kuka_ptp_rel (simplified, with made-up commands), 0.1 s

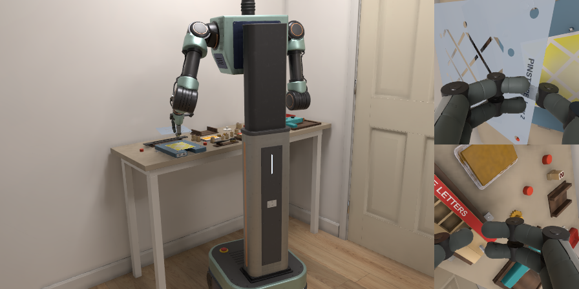R joints -19 -1 121 -11 -67 16, 441 -271 108, 57 -16 -81, 78 -22 59, 12, tips 0 -43 132, 12 -14 124, -12 -14 124. L joints -38 22 128 9 -52 14, 358 288 93, 60 -2 -80, -80 3 -60, 0, tips 0 21 139, 12 12 125, -12 12 125. Torso joints 824. Base. Camera -1594 787 539, 91 -34 -26, -36 -93 -3

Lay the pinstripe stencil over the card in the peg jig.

R: GRIP(11.5)
L: PTP_REL {A1 -0.42, A2 -0.01, A3 0.11, A4 -0.75, A5 0.34, A6 0.91}
